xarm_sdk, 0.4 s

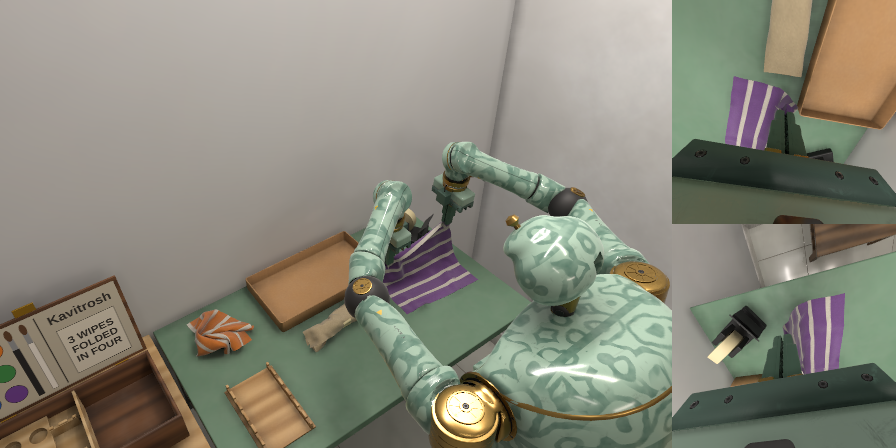R 620 -234 146, 9 1 -100, -100 2 -9, 2. L 617 -23 118, 5 -1 -100, 100 -2 5, 2. Base. Camera -165 651 1087, 64 -42 -64, -58 -82 -4
right.set_servo_cartesian([619.8, -233.8, 145.8, -175.1, 0.7, -90.9])
right.set_gripper_position(13)
left.set_servo_cartesian([617.3, -22.9, 117.7, 177.3, 0.6, 89.1])
left.set_gripper_position(15)
base.move(0.0, 0.0, 0.0)

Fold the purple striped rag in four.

right.set_servo_cartesian([596.8, -244.0, 121.1, -177.3, 0.5, -94.2])
right.set_gripper_position(0)
left.set_servo_cartesian([613.1, -29.1, 112.8, 177.9, 0.6, 86.2])
left.set_gripper_position(0)
